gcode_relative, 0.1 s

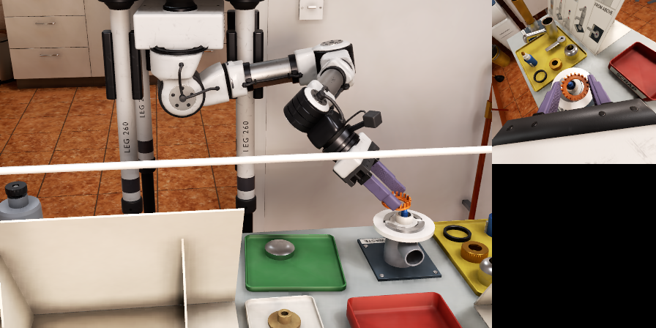R 635 415 146, 28 72 -64, 93 -36 0, 51. Camera 1633 124 663, -91 2 -41, 2 100 0

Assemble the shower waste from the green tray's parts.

G91 G1 X-1.0 Y2.9 Z-0.5 A0.0 B0.0 C0.0 S40.2
